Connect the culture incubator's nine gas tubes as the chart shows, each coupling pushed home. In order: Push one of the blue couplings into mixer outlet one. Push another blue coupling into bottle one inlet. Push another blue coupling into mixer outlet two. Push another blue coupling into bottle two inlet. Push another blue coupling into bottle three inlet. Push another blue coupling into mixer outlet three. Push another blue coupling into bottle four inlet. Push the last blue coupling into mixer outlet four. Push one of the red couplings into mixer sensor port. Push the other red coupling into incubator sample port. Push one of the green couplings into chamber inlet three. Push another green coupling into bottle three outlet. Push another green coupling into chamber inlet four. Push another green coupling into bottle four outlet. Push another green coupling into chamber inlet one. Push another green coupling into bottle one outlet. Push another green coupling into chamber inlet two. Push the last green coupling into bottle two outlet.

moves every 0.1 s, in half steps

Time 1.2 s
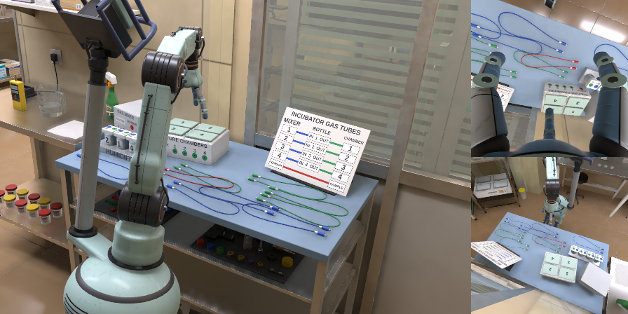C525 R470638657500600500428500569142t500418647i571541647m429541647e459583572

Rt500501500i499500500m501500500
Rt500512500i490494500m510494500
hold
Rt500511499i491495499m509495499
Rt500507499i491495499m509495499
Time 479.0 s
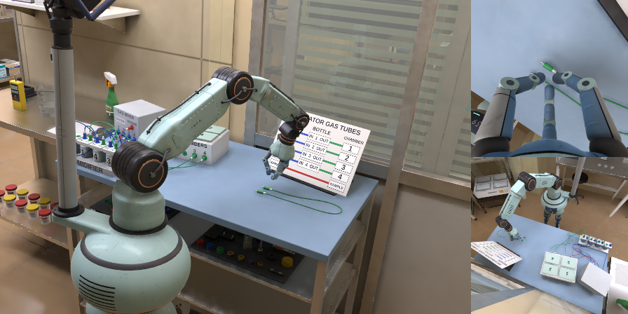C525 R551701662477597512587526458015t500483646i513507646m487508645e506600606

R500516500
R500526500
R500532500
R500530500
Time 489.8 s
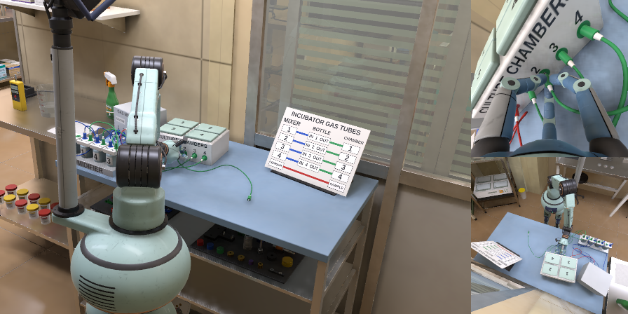C525 R459709715543546578499586449007t500487644i509504645m489505645e438600633

R506502508
R504504510
R506506511
R507506513
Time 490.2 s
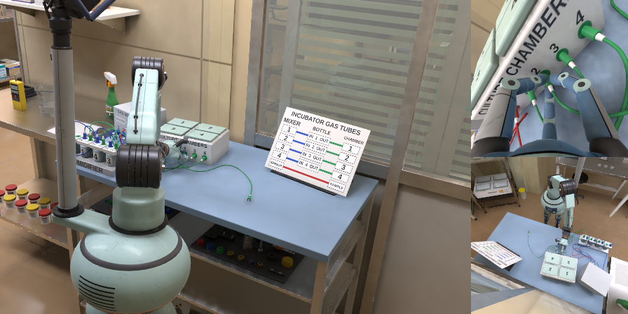C525 R459709716543546578499586449007t500487644i508504645m490506645e439601634

R509506514
R507506516
R509506517
R510506518
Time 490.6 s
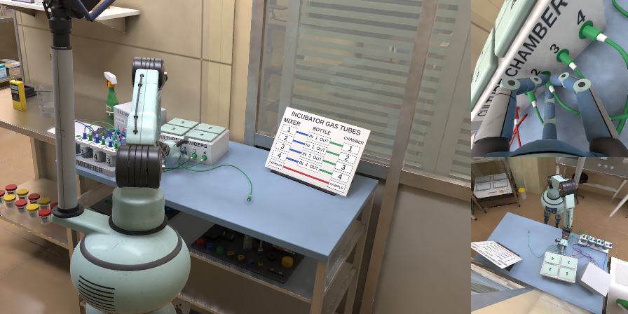C525 R459710717543546578499586449007t500488643i508505645m490507646e439602634

R510504521
R510506518
R509504517
hold
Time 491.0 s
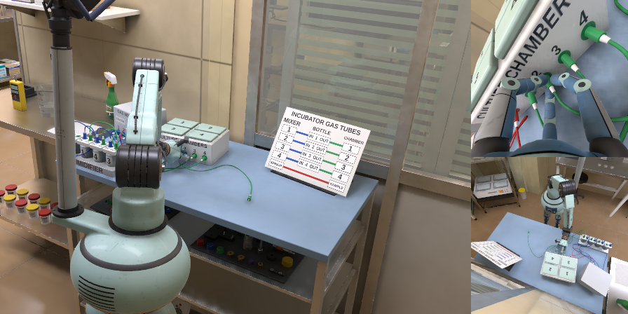C525 R460710717543546578499586449007t500489643i508505645m490507646e439602634

hold
R506504508t500513494i478487484m523485483
R503504503t500511495i480488486m521486485
R501502499t500510496i482489488m520488487
R500502494t500510496i483490489m519489488
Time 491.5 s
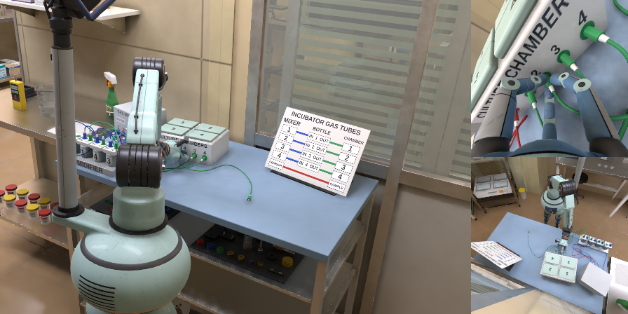C525 R460710717543546578499586449007t500487644i509505645m489506646e439602634

R500502494t500509495m518489488
Rt500510496i484491490m518490489
Rt500510495i484492490
Rm517491489
Rt500510495i485493490m517491489
R501502499t500506497i490496493m512494493
R501502501t500498500i501502498m501500498
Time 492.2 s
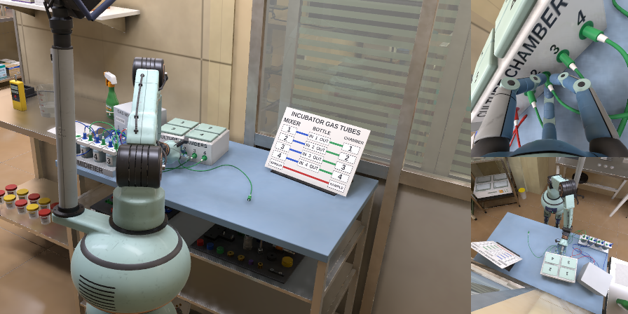C525 R460710717543546578499586450008t500486645i509504645m489506646e439602634

Rt500493502i509506501m494504500
Rt500493502i510507501m493505500
R501500499t500493502i510507502m493505501
R500498497t500495502i507506502m496503501
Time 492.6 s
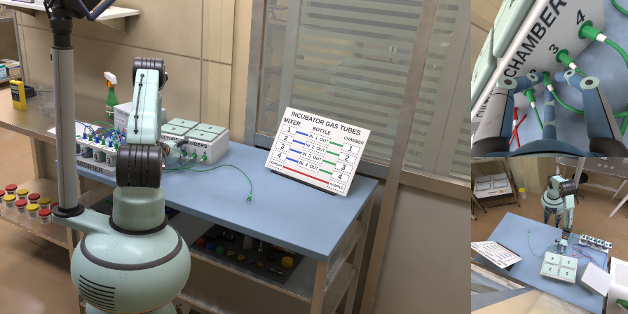C525 R460710716543546578499586449024t500481646i518510646m482510646e439602634

R497498494t500495502i505505502
R494498489
R491492486t500497501
R490484485t500501500i502501500
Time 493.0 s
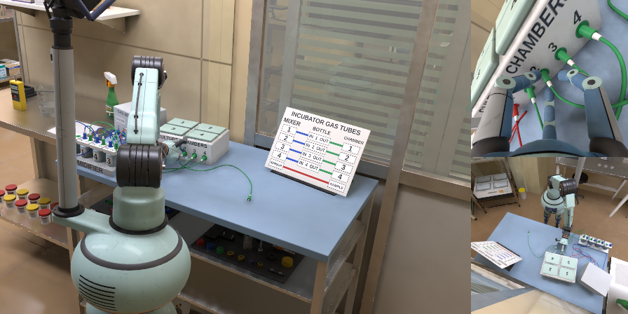C525 R458709714543546578499586449031t500476648i521513647m481511647e438600633

R489474486t500502499
R487468487499500499500i499499500
R491470492491494494500i497498499
R497476492483484492500
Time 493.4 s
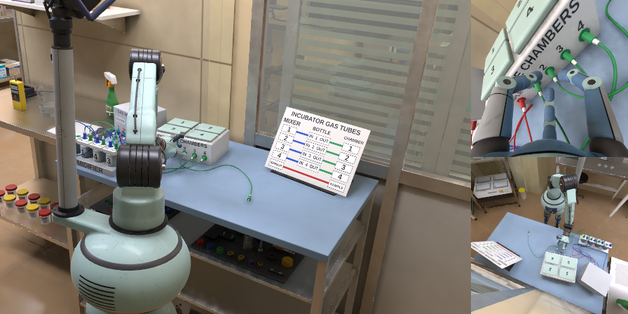C525 R456703712541548577503584446028t500478647i520512647m481511647e437594630

R501472490477476489500i498498499
R504468487472470486500
R510466484467466485500
R518470482465462482500
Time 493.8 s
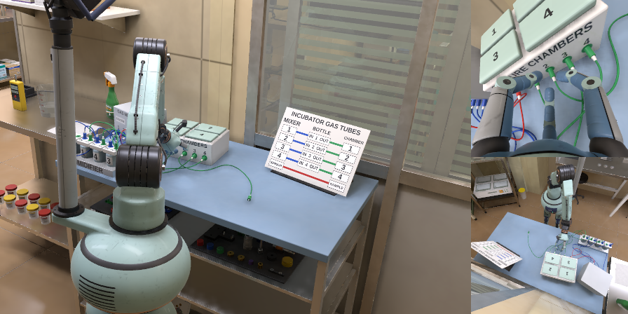C525 R457696708530561573526569432027t500478647i519511646m481511647e443584622

R527474479465458482500
R532480476466458483500
R537484472467458482500
R542486469469456480500
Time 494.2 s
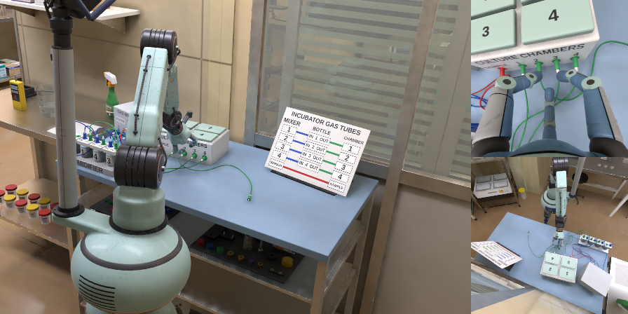C525 R464693702518575564557545431027t500478647i519511646m481511647e450575614

R544490467472456483500
R545494466473458485500
R541496470476464487500
R534498474482468490500
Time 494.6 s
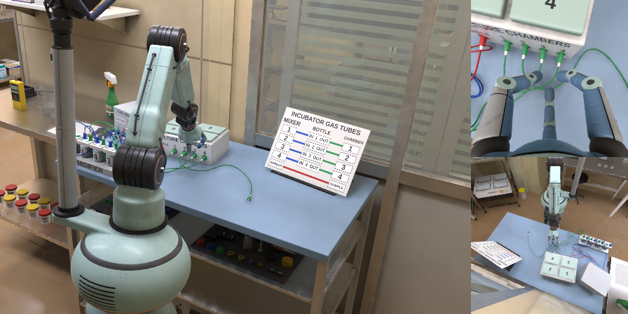C525 R473691695509584553580526446027t500478647i519511646m481511647e457572609

R532498476483472492500
R535498473483470492500
R545500463480460489500
R553500457477452489500
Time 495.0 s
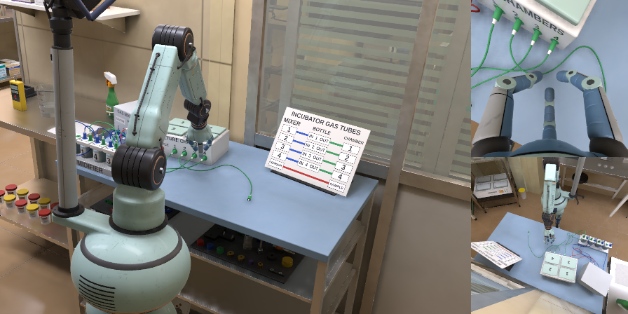C525 R481691688503590543593513467027t500478647i519511646m481511647e462570606

R558500453477450489500
R559500452477448489500
R561500450479446490500
R561502447479446493500
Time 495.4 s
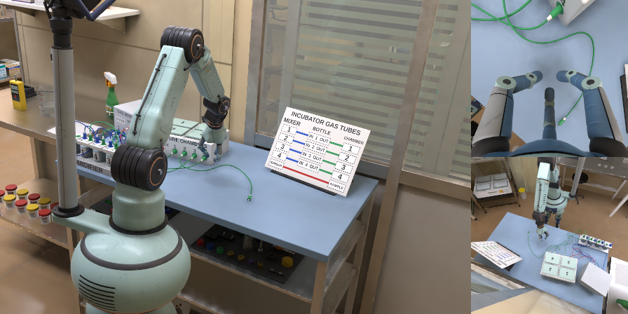C525 R494691677496596528600503504027t500478647i519511646m481511647e469571604

R561504447479448493500
R559506449480446494500
R559506449482446496500
R558508450482446496500
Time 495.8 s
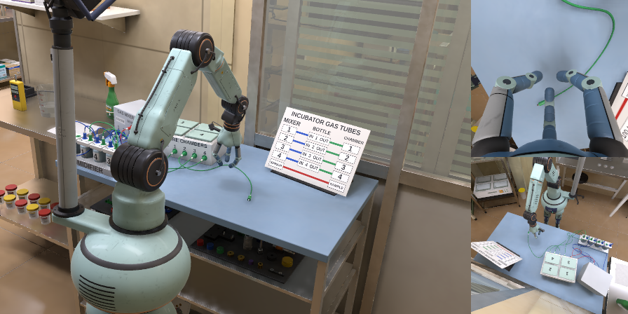C525 R507692665492599512590502543027t500478647i519511646m481511647e476573603

R555510453480446497500
R555512453482446499500
R553518454483446500500
R549522459483446500500t500501500m501499500
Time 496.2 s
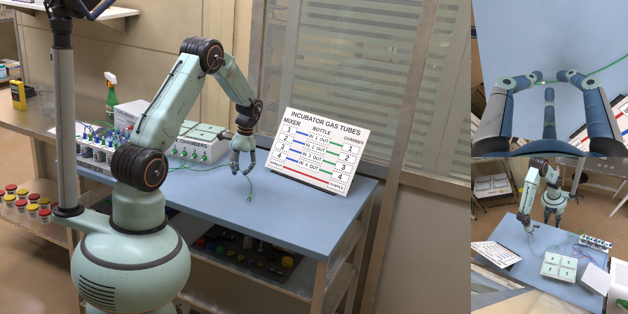C525 R519696654491599495565510575027t500478647i519511646m481511647e483577604

R544528464482448502500t500505498i494497498m506496497
R537532472483452503500t500501500i499500500m501499500
R530536479486456503500t500505498i494496497m507496497
R523536483489462503500t500499501i501500501m499500501
